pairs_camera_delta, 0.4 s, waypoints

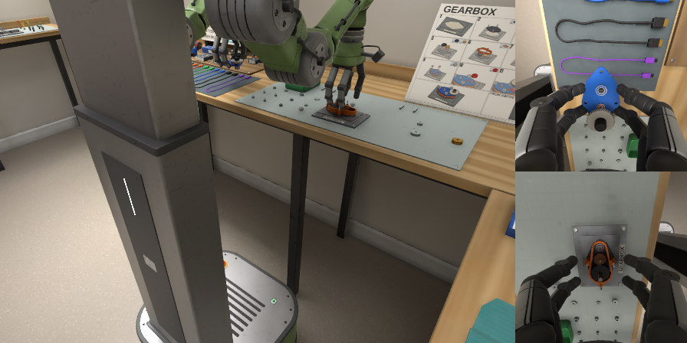R 240 -208 902, 3 83 55, -65 43 -63, 66, tips 18 -41 147, 18 41 147, -18 41 147, -18 -41 147. L -93 -384 1130, 2 83 55, 65 -43 63, 42, tips 19 29 146, 18 -30 146, -18 -28 146, -18 28 146. Base. Camera 1246, -2 -83 -55

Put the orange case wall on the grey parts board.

R: position x=+2 y=+22 z=+17 rotation rx=+0.3 ry=+0.0 rz=+0.0 grip=+1 thumb thumb_x=+0 thumb_y=+0 thumb_z=+0 index index_x=+0 index_y=+0 index_z=+0 middle middle_x=+0 middle_y=+0 middle_z=+0 ring ring_x=+0 ring_y=+0 ring_z=+0 | L: position x=+0 y=+0 z=+0 rotation rx=+0.3 ry=+0.3 rz=+0.5 grip=-15 thumb thumb_x=+0 thumb_y=-17 thumb_z=-5 index index_x=+1 index_y=+24 index_z=-8 middle middle_x=+1 middle_y=+22 middle_z=-7 ring ring_x=+1 ring_y=-21 ring_z=-7 | base forward=+0 left=+0 turn_left=+0.0
